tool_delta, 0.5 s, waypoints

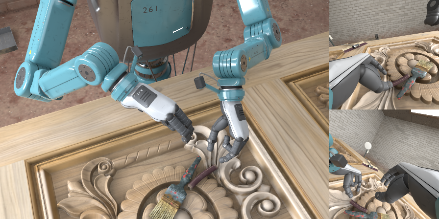R 30 608 406, 47 88 -10, 63 -41 -66, 32, tips 15 23 124, 21 70 125, 4 70 125. L 129 736 423, -42 85 -33, -62 0 78, 15, tips 15 -26 124, 15 -67 125, 7 -44 74. Camera 896, 0 80 60, 100 0 0

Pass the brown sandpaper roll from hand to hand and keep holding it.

R498500499500500500501t500500500i500500500m500500500 L487496562501500499501t500500500i500499500m500500499
